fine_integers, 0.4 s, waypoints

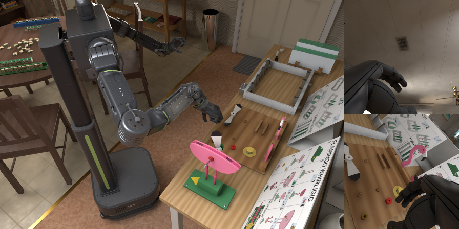R 447 -374 173, 0 2 -100, 93 -37 -1, 32, tips 13 17 105, 20 61 106, 5 62 105, -8 33 55, -18 33 50. L 519 182 221, 22 -97 0, -44 -10 -89, 36, tips 13 -15 105, 20 -64 106, 5 -64 106, -8 -34 55, -18 -33 50. Base. Camera 62 -1070 981, 21 69 -70, 94 -33 -4
44651,-37417,17280,-25821,-17552,-236,3188,1272,1728,10458,1963,6110,10559,518,6243,10535,-841,3344,5548,-1818,3287,4986,51889,18207,22131,7208,-19787,20904,3640,1298,-1491,10485,1992,-6383,10554,497,-6400,10576,-799,-3384,5512,-1787,-3318,4975,0,0,0

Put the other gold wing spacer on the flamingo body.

47323,-36233,4090,-26229,-17378,14,2699,1275,1911,10456,1964,5897,10562,518,5795,10486,-847,3350,5537,-1757,3265,5036,51905,18252,22110,7199,-19768,20918,3631,1353,-1520,10485,2036,-6340,10549,494,-6407,10573,-800,-3387,5526,-1746,-3326,4918,-1,0,2
